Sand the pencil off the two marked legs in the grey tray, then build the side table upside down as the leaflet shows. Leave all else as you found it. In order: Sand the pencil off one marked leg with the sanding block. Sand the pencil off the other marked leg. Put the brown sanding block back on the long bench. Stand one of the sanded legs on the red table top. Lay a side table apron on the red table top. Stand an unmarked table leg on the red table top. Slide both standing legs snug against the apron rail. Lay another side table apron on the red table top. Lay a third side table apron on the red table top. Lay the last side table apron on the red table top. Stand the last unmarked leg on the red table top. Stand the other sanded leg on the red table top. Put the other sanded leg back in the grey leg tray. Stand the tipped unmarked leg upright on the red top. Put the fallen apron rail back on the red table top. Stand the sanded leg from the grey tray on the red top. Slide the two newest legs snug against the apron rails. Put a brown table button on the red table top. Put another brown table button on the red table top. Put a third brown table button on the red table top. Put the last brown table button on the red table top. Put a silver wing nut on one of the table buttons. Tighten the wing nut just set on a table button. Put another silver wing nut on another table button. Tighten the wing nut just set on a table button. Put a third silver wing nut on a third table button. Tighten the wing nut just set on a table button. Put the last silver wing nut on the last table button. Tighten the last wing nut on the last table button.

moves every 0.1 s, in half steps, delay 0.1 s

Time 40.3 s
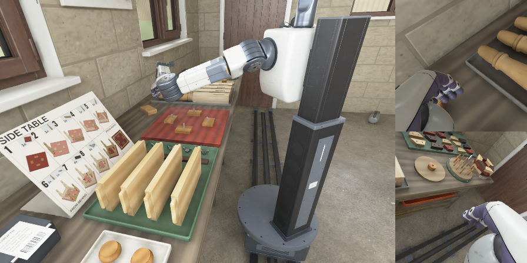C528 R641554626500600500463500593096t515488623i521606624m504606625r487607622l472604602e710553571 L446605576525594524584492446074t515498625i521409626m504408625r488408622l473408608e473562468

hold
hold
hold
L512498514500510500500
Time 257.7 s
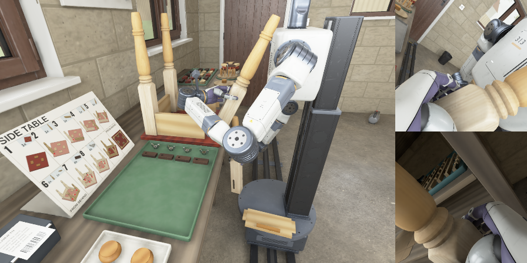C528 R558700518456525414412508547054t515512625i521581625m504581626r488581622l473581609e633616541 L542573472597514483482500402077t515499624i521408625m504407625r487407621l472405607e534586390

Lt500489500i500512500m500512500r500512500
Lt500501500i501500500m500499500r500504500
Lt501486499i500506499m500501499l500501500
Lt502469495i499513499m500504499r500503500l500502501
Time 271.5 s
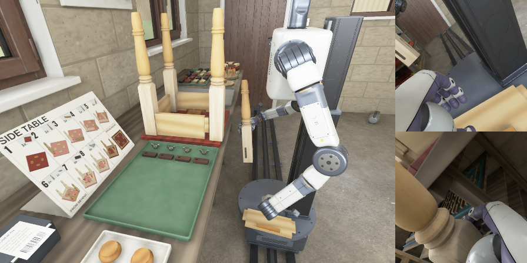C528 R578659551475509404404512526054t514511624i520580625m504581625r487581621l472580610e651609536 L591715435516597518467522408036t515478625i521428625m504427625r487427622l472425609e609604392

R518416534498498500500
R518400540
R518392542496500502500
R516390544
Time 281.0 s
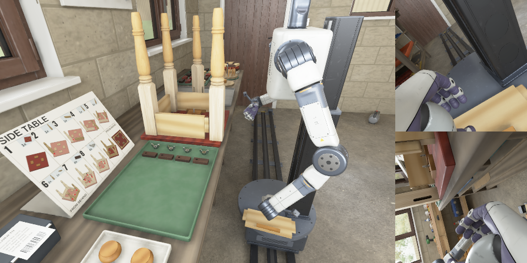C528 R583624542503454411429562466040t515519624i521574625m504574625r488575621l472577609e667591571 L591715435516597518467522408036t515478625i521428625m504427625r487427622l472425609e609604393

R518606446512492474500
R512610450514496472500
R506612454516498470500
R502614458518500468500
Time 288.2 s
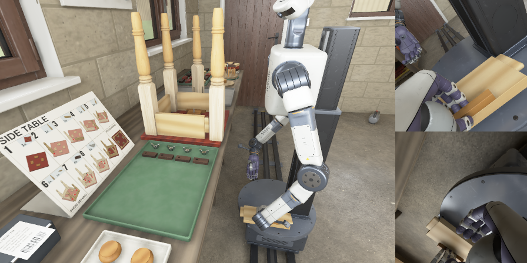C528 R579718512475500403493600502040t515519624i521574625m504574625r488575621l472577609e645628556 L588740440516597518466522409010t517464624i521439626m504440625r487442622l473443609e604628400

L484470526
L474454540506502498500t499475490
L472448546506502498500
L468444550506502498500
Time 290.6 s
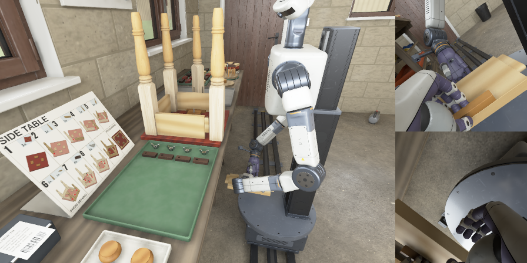C528 R577717503473500404492600503040t515519624i521574625m504574625r488575621l472577609e645629553 L570712474519594527463533413010t516464624i522439626m504440625r487442622l473443609e601629401

R486500454e490504494
R488500458e488504502
R492500470e492504502
Re496502498
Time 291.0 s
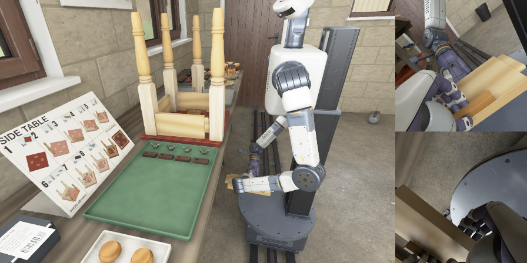C528 R574717495473500404492600503040t515519624i521574625m504574625r488575621l472577609e644630551 L570712474519594527463533413010t516464624i522439626m504440625r487442622l473443609e601629401

R498500494 Lt497477490
hold
Rt500511500i500488500m500489500r500488500l500488500
hold
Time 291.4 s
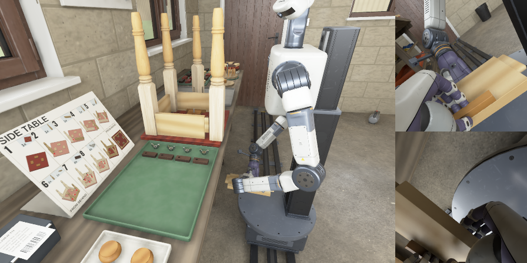C528 R574717494473500404492600503040t515520624i521574625m504574625r488575621l472577609e643630550 L570712474519594527463532413010t516465624i521439626m504440625r487442622l473443609e601629401

Rt500511500i500487500m500488500r500488500l500488500 Lt497475489m500508496
Rt500510500i500494500m500495500r500495500
Rt500503500i500499500m500495500r500495500l500495500
Rt500499500i500497499m500499500r500494500l500494500
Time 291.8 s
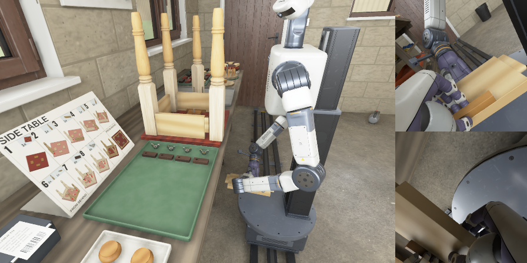C528 R574717494473500404492600503017t515530625i521563626m504562626r488562622l472563609e643630550 L570712474519594527463533413010t515465624i521439626m504440625r487442622l473443609e601629401

Rt501508497i500492497m500497498 Li499519492
Rt502518493i500488496m500496497r500498499
Rt502525491i500487496m500495498r500497499
hold
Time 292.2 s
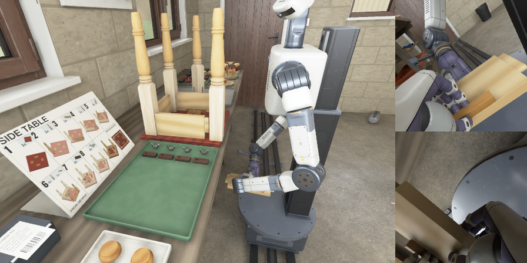C528 R574717493473500404492600503016t515530624i521561625m504560624r487559622l472558609e643630550 L570712474519594527463533413010t515465624i523440626m504441625r487442622l473443609e601629401

Ri499487496l501498499
Rm500495498
Rr501496498
Rl500499500
hold
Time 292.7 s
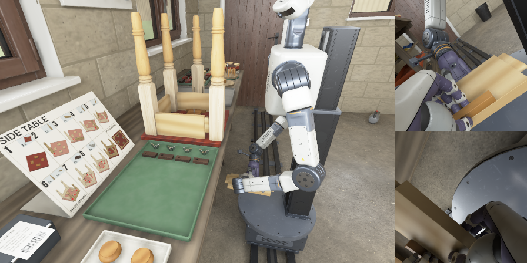C528 R574717494473500404492600503015t515530624i521560626m504560625r487558622l473557609e643630550 L570712474519594527463533413010t515465624i523440626m504441625r487442622l473443609e601629401

L500500500t498480492i498514494m500506497r501504499
Lt499493498i499505498m500502499r500501500
Lt500501500i500499500m500499500r500499500l500499500
Lt500503500i501497500m500497500r500497500l500496500
L500500500500500500500t500505500i501495500m500495500r500495499l500494500
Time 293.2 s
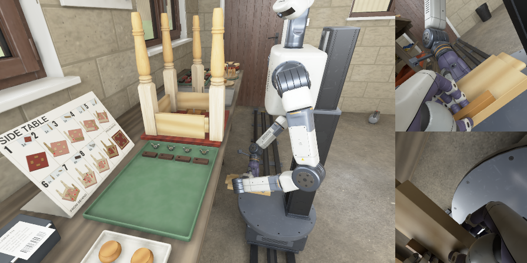C528 R574718494473501404492600503015t516531624i521561626m504560625r488558622l472557609e643630550 L570712474519594527463533413013t516467624i522438626m504440625r487441622l473442609e601629401

Lt499511500i500490500m500489500r500491499l500489500
Li499492500m500492500r500490500
Ri499485495r500498499 Lt499506500i498496500l500491500
Lt500501500
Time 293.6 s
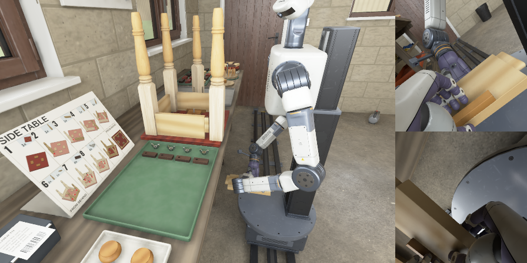C528 R574718494473501404492600503015t516531624i521561626m504560625r488558621l473556609e643630550 L570712474519594527463533413032t515477624i522429626m504430625r487431622l473432609e601629401

Lr500499500
L500496498t500501500i500499500m500499500r500499500l500498500
L500482496t500501500i500499500l500498500
L498466492
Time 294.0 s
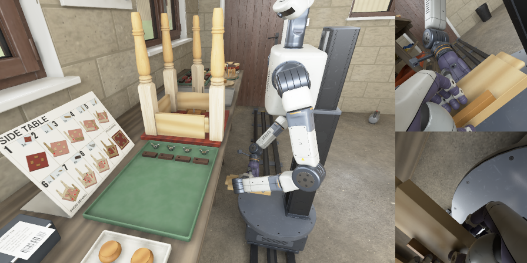C528 R574718494473501404492600503015t516531624i520561626m504560625r487558621l473556609e643630550 L570711474519594527463533413033t515477624i521429626m504429625r487429622l473427609e601629401

L496452488
Rt500522492 L496450484
L498464488
L498484494
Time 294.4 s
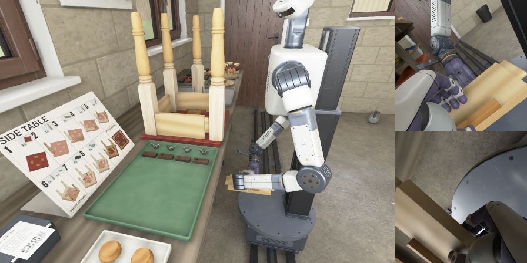C528 R574718494473501404492600503015t516531624i520561626m504560625r487558621l473556609e643630550 L569703472519594527463533413034t515478624i521428626m504429625r487428622l473426609e603626396

hold
hold
R508498526
R516500554500500502500
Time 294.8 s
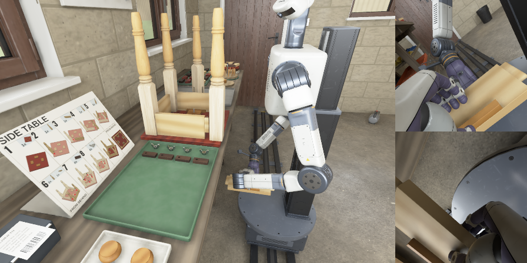C528 R574717494473501404492600503015t516531624i520561626m504560625r487558621l473556609e643630550 L569702471519594527463533413034t515478624i521428626m504429625r487428622l473426609e603626395

R524502574504494512500
R526502570506488522500
R524502556508482530500
R524502538508478532500t499522492i500485494
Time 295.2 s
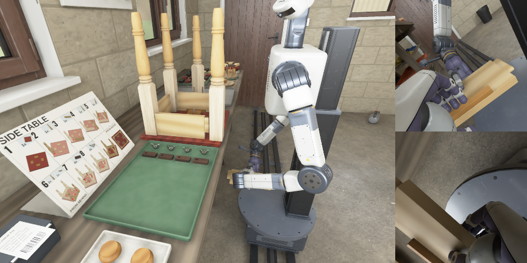C528 R578718507478501402483598505015t516531624i520561626m504560625r487558621l473556609e645628555 L569702471519594527463533413034t515478624i521428626m504429625r487428622l473426609e603626395

R526504528506476532500
R530504524506474532500
R534504526506474532500
R538504526506472530500
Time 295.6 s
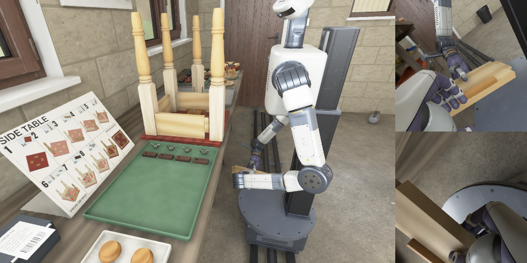C528 R584719512494503400461592505015t515531624i521561626m504560625r487559621l472557609e645628557 L569702471519594527463533413034t515478624i521428626m504429625r487428622l473426609e603626395

R540502528504470528500
R542500526504468528500
R544498526502468528500
R546496526502468526500
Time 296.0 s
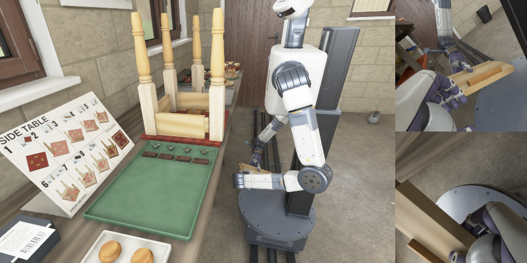C528 R593720517513507401444583499015t515531624i521561626m504560625r487559621l472557609e645628560 L569702471519594527463533413034t515478624i521428626m504429625r487428622l473426609e603626395

R546492528502466524500
R546488528500466524500
R546484526500464522500
R544480526498464522500
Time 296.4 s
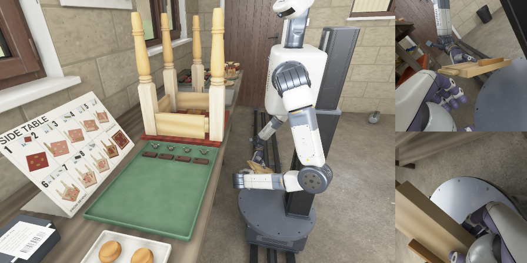C528 R603718523533512406433572485015t515531624i521561626m504560625r487559621l472557609e645626565 L569702471519594527463533413034t515478624i521428626m504429625r487428622l473426609e603626395

R542476526498464520500
R540474528498464518500
R538468528498462518500
R536464528496462518500
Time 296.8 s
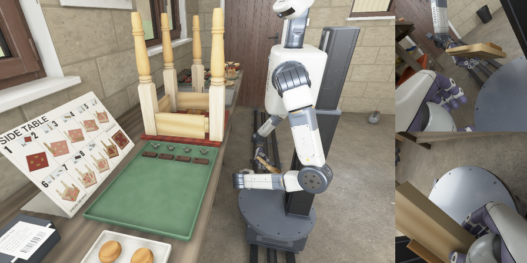C528 R611714529553517417429563468015t515531624i521561626m503560625r487559621l472557609e646624570 L569702471519594527463533413034t515478624i521428626m504429625r487428622l473426609e603626395

R534462526494462516500
R532458526494462514500
R526454524494462514500
R524452524494462514500
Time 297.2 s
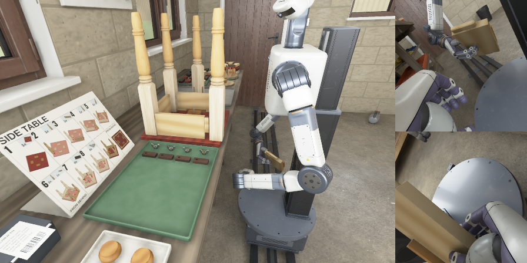C528 R619707534570522432434554448015t515531624i521561625m503560625r487559621l472557609e648620577 L569702471519594527463533413034t515478624i521428626m504429625r487428622l473426609e603626395

R520450522492462514500t499522492m501496499
R518448522492462512500
R512444522490462512500
R510442520490462512500
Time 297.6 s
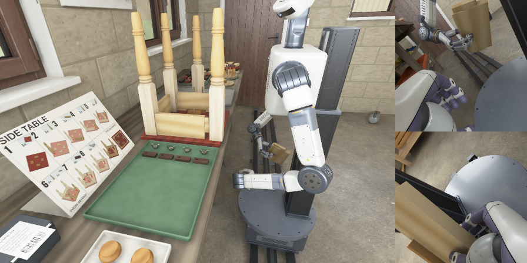C528 R623697540583527451444545430015t515531624i521561625m504560625r487559621l472557609e649615585 L569702471519594527463533413034t515478624i521428626m504429625r487428622l473426609e603626395

R506438518490460512500
R502436518490462512500
R498436516490462510500
R496436514488462510500
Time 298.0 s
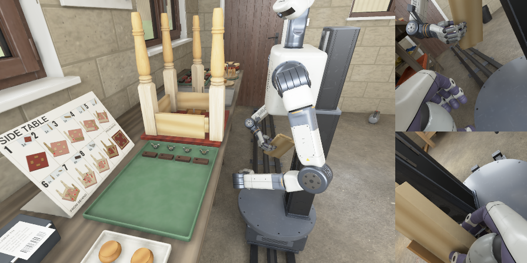C528 R624686544591532472461536415015t515531624i521561625m504560625r487559621l472557609e648610592 L569702471519594527463533413034t515478624i521428626m504429625r487428622l473426609e603626395

R492436512488462510500
R492436512488464510500
R492448510490472508500
R494462508492480504500
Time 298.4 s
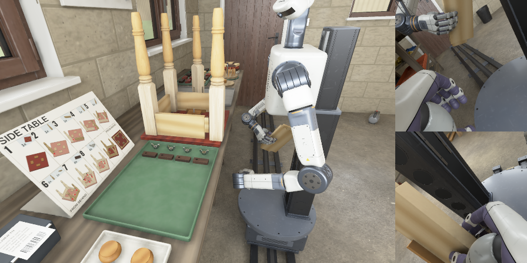C528 R623674547592537492481528406015t515531624i521561625m504560625r487559621l472557609e645606598 L569702471519594527463533413034t515478624i521428626m504429625r487428622l473426609e603626395

R498480504496490502500
R498492500498496500500
hold
hold
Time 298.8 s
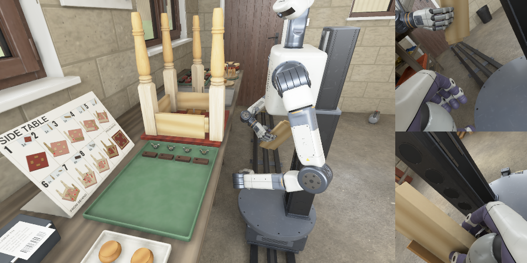C528 R623670548592539498487525404015t515531624i521561625m504560625r487559621l472557609e643605600 L569702471519594527463533413034t515478624i521428626m504429625r487428622l473426609e603626395

hold
Re488492514
Re472480532
Re458472544
Re454470544
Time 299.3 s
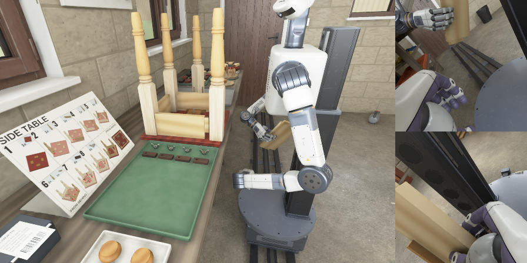C528 R623670548592539498487525404015t515531624i521561625m504560625r487559621l472557609e641604602 L569702471519594527463533413034t515478624i521428626m504429625r487428622l473426609e603626395

Re452470542
Rt501522492i499486495l500498499e454472536
Re454474532
Re456476526
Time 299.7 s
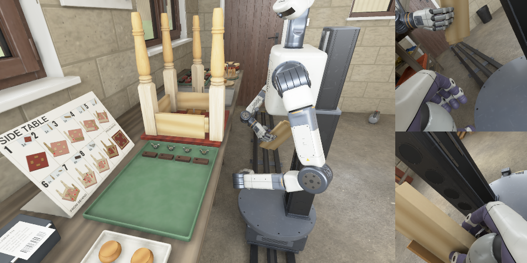C528 R623670548592539498487525404015t515531624i521561625m504560625r487559621l472557609e632599610 L569702471519594527463533413034t515478624i521428626m504429625r487428622l473426609e603626395

Re456478524
Re456478522
Re458480518
Re460480516
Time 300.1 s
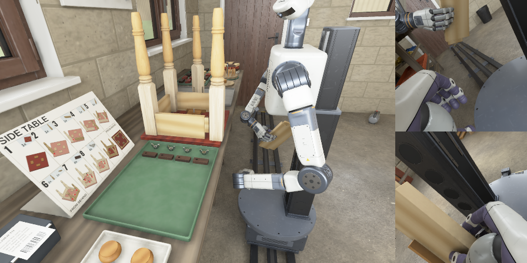C528 R623670548592539498487525404015t515531624i520561625m504560625r487559621l472556608e623594615 L569702471519594527463533413034t515478624i521428626m504429625r487428622l473426609e603626395

Re460482514
Re458482512
Re458482512
Re458482510
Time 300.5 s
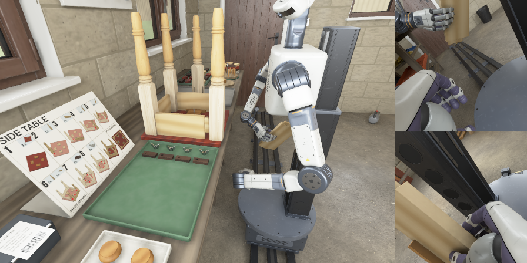C528 R623670548592539498487525404015t515531624i520561625m504560625r487558621l472556608e616590618 L569702471519594527463533413034t515478624i521428626m504429625r487428622l473426609e603626395

Re458484508
Re458484506
hold
hold
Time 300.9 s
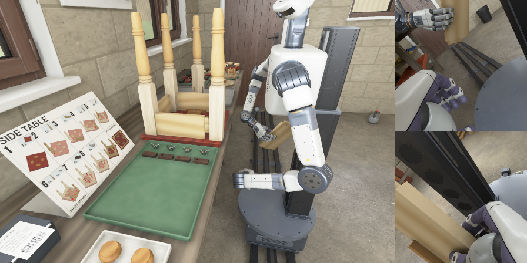C528 R623670548592539497487525404015t515531624i520561625m504560625r487558621l472556608e608587619 L569702471519594527463533413034t515478624i521428626m504429625r487428622l473426609e603626395

hold
R500498500
hold
hold
R500494500 L500496500
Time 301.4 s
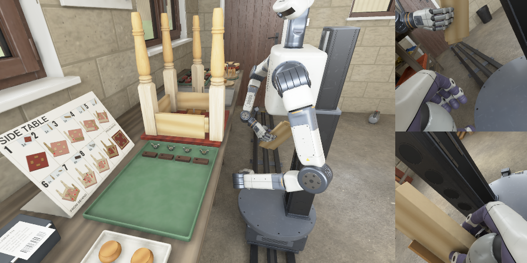C528 R623670548592539497487525404015t515531624i520561625m504560625r487558621l472556608e606587619 L569702471519594527463533413034t515478624i521428626m504429625r487428622l473426609e603626395

R500482500e496482500 L500482500e498484500
R500464500e496464500 L500466500e498466500
R498448500e498450502 L500450500e498452498
R500442500e502446502 L500444500e500450496
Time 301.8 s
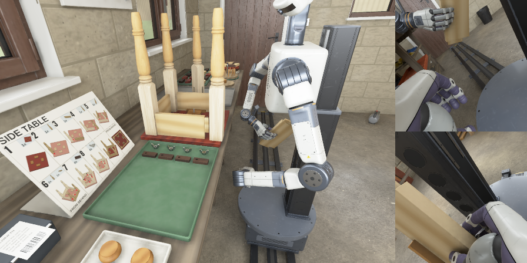C528 R623666548592539497487525404015t515531624i520561625m504560625r487558621l472556608e606583620 L569697471519594527463533413034t515478624i521428626m504429625r487428622l473426609e603623395

R500444500e502448502 L502446500e500452496
R500452500e500454500 L502452498e500454500
R500454500e500456500 L500454498e500456502
R500456500e498456500 L498456500e498456502
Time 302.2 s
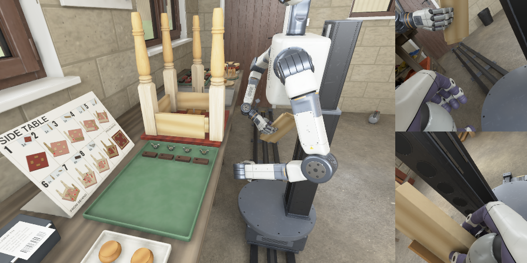C528 R623655548592539497487525404015t515531624i520561625m504560625r487558621l472556608e607573620 L569687471519594527463533413034t515478624i521428626m504429625r487428622l473426609e603613394

R500458500e498458498 L500460500e498456504
R500470500e494466496 L500470500e496460508
Rl501500500
R500496500
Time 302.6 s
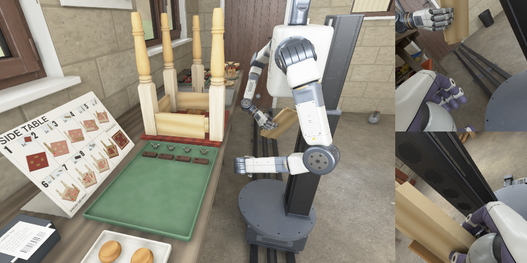C528 R623648548592539498487525404015t515531624i520561625m504560625r487558621l472556608e606565620 L569680471519594527463533413034t515478624i521428626m504429625r487428622l473426609e603605395

hold
hold
hold
R494482500498492502500
R488466502494482504500
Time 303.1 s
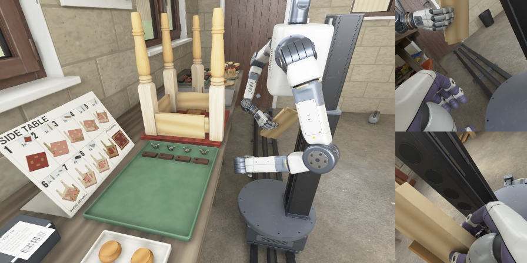C528 R623648548592539497487525404015t515531624i520561625m504560625r487559621l473557609e606565619 L569680471519594527463533413034t515478624i521428626m504429625r487428622l473426609e603604395

R480448502490472506500
R474440504486466508500
R470434502484464510500
R468434500484464510500
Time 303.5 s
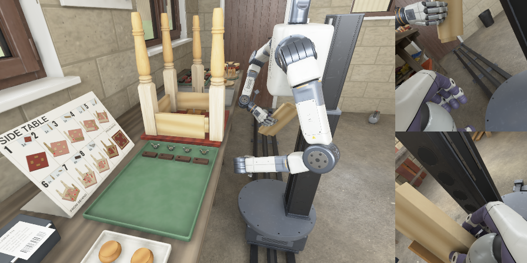C528 R619640549590543510502519402015t515531624i520561625m504560625r487559621l473557609e603562620 L569680471519594527463533413034t515478624i521428626m504429625r487428622l473426609e603604395

R466436498484464510500
R464436496484464510500
R462438494484466510500
R460440492482466510500
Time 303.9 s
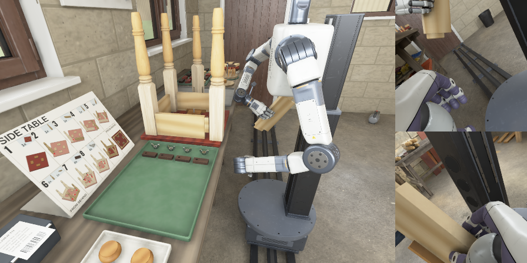C528 R613628550582551526525509403015t515531624i520561625m504560625r487559621l473557609e598560620 L569680471519594527463533413034t515478624i521428626m504429625r487428622l473426609e603604395

R456442490482466510500e450496490
R452442486480466512500e444494488
R450444484480466512500e442494486
R450446482480466512500e442496484
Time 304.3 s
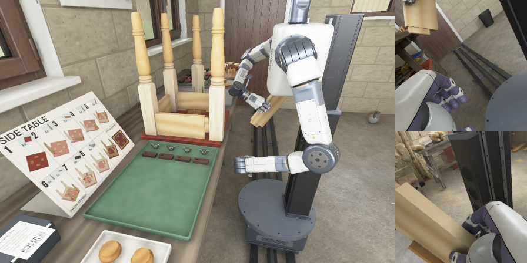C528 R604617548570561536545500411015t515531624i520561625m504560625r487559621l473557609e590559619 L569680471519594527463533413034t515478624i521428626m504429625r487428622l473426609e603604395

R446450482480468512500i501486495m500495498l499500500e440496480
R444452478480468512500e438496478
R440456476478470512500e436494472
R440458474478470512500
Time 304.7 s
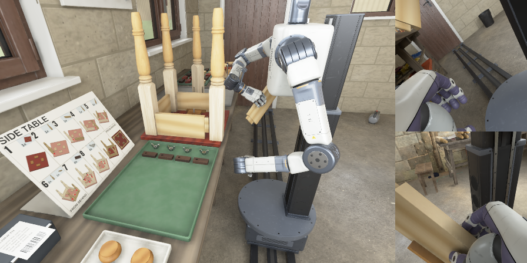C528 R593608545556572541564493424015t515531624i521561626m504560625r487559621l472557609e578559615 L569680471519594527463533413034t515478624i521428626m504429625r487428622l473426609e603604395

R436462470478470514500
R436466468478470514500
R432470466476470516500
R430472464474472516500t502522492l501498500
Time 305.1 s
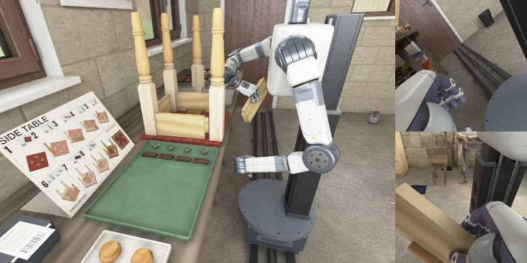C528 R581601539540583539579490439015t515531624i522561626m504560625r487559621l472557609e566557608 L569680471519594527463533413034t515478624i521428626m504429625r487428622l473426609e603604395

R428476460474472516500
R426480458474472516500
R424484456476474516500e450490458
R422488452474476518500e452484458
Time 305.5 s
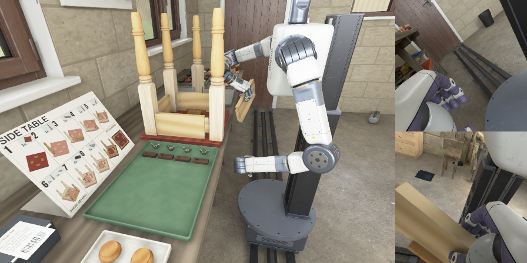C528 R566597531525592529590489458015t515531624i522561626m504560625r487559621l472557609e556556601 L569680471519594527463533413034t515478624i521428626m504429625r487428622l473426609e603604395

R420494448474476518500e450470458
R418500446472474518500e454472458
R418504446472476518500e460482456
R424504448474478518500
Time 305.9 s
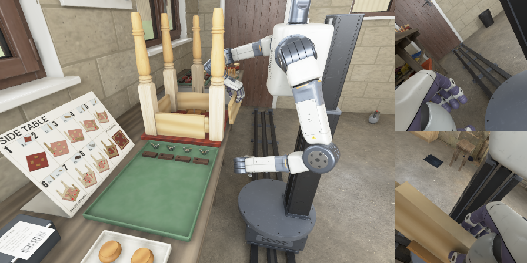C528 R550596521510598515597494475015t515531624i522561626m504560625r487559621l472556609e546552592 L569680471519594527463533413034t515478624i521428626m504429625r487428622l473426609e603603395

R438502458480482516500
R458500470486488510500
R478500484492494506500
hold
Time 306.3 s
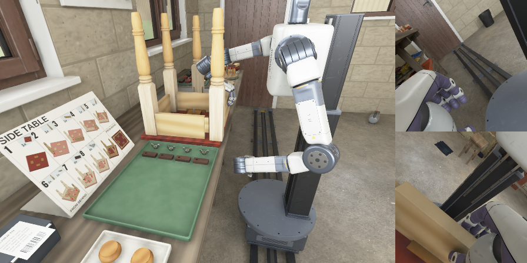C528 R538597512499600502599501487015t516531624i522561626m504560625r487559621l472556609e541552585 L569680471519594527463533413034t515478624i521428626m504429625r487428622l473426609e603604395

hold
hold
R498508494
R498518490502502500500
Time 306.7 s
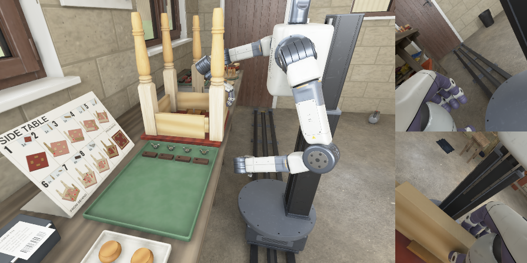C528 R536597511498600500599502488015t516531624i522561626m504560625r487559621l472556609e541552585 L569680471519594527463533413034t515478624i521428626m504429625r487428622l473426609e603604395

R498526488
R498522490502502500500
R498518492
R500512496500502500500
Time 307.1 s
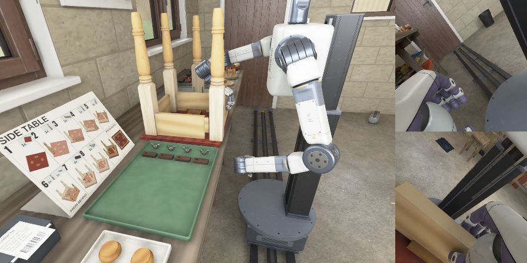C528 R536602509498600501599502487015t516531624i522561626m504560625r487558621l472556609e541554583 L569680471519594527463533413034t515478624i521428626m504429625r487428622l473426609e603604395

R500506498
hold
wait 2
R500498498
R498498496
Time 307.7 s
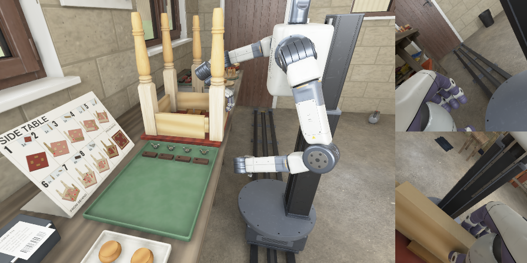C528 R536604509499600501599502486015t516531624i522561626m504560625r487559621l472556609e541555582 L569680471519594527463533413034t515478624i521428626m504429625r487428622l473426609e603604395

R498498492
R498498490t500522492l502499499
R498498490
R498498490
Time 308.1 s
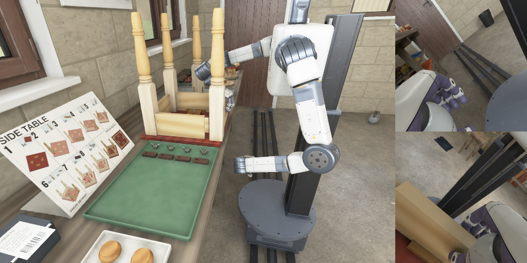C528 R535604508499600501599502486015t516531624i522561626m504560625r487559621l473556609e540555581 L569680471519594527463533413034t515478624i521428626m504429625r487428622l473426609e603604395

hold
Rl499500500
hold
hold
R500498496
